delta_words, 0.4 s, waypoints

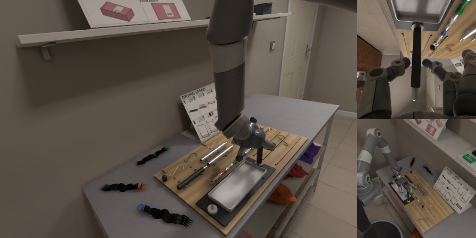R 283 451 653, 54 67 51, -68 -1 74, 28, tips 0 -27 176, 30 106 170, 0 24 178, -30 106 171. Base. Camera 588, -5 42 91, 99 12 0

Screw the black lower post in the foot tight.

R right 4 up 22 away 3 tipnear 18 tipleft 19 open 2t500500500i500518486m500501500r500519486 B500500500
